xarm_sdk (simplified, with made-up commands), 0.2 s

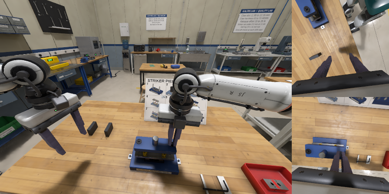R 415 -70 145, 0 0 -100, -5 -100 0, 9. L 356 302 180, 1 0 -100, -97 24 -1, 74. Base. Camera 159 10 500, 86 9 -51, 11 -99 0
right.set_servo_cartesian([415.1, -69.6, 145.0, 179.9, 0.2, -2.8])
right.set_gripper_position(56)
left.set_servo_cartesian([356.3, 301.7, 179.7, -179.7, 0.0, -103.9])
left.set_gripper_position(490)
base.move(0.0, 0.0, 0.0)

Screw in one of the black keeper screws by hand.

right.set_servo_cartesian([415.0, -68.7, 144.0, 179.9, 0.2, -32.3])
right.set_gripper_position(0)
left.set_servo_cartesian([356.6, 301.6, 179.4, -179.7, 0.0, -103.9])
base.move(-0.2, 0.0, 0.0)
